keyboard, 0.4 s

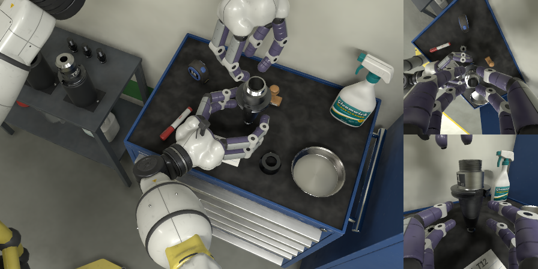R 118 951 528, 75 16 64, 65 0 -76, 92, tips 29 -59 235, 29 59 234, -29 59 234, -29 -59 234. L 105 763 570, 2 100 -8, 86 2 51, 28, tips 29 27 234, 29 -26 234, -29 -27 234, -29 27 235. Camera 1987, -1 90 43, 100 1 0

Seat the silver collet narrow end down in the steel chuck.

R> d4 w4 L> d8 f1 s5 x1
